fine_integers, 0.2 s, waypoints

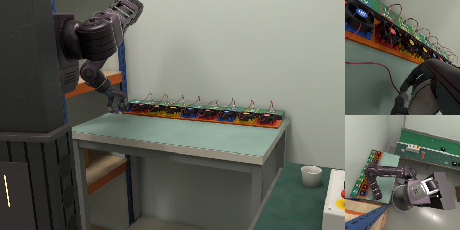R 414 -82 29, -6 -10 -99, 61 -79 4, 4, tips 15 27 90, 15 49 92, 5 38 53, -8 35 48, -18 34 43. Base. Camera -884 -584 379, 94 22 -25, 22 -98 -3
41409,-8249,2928,29009,9931,-1387,350,1495,2700,9037,1527,4859,9154,542,3763,5288,-807,3477,4764,-1809,3396,4333,0,0,0

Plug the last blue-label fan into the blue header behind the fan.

47245,-6508,6449,28306,13196,1394,0,1563,3278,8752,1633,4273,8899,542,3765,5279,-811,3488,4738,-1809,3496,4233,-1,-1,-5
